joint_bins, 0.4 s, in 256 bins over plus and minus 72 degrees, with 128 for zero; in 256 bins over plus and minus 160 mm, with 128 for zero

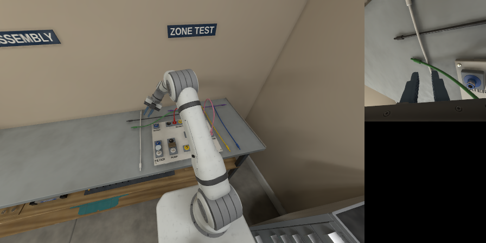R joints -9 47 79 44 63 -4, 670 233 98, -10 61 -79, -22 -79 -58, 21. Torso joints 462. Base. Head -13 46. Camera 2 132 675, 68 -16 -72, -22 -97 0

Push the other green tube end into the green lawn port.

123 124 138 138 115 174 49 128 128 128 128 128 128
